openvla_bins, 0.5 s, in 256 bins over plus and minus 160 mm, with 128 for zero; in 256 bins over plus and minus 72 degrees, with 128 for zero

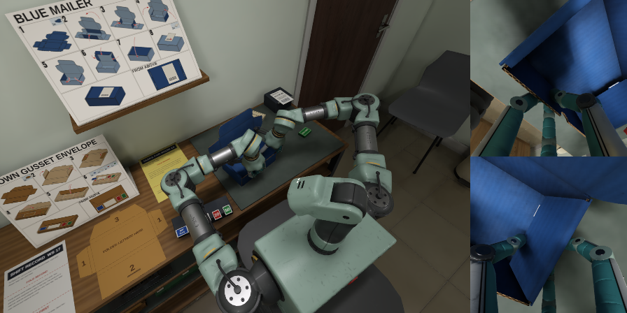R 156 -29 1078, -17 47 86, 76 -50 42, 51, tips 0 -46 147, 28 16 147, -18 11 147. L 89 68 989, 17 49 85, -56 -66 50, 0, tips 0 9 145, 3 -3 146, -6 -2 146. Base. Camera 862, -6 -63 -77

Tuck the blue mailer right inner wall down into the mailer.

130 126 128 130 129 126 77 128 128 128 128 128 128 133 125 128 128 128 128 128 128 128 79 128 128 128 128 128 128 128 128 128 128 128 128
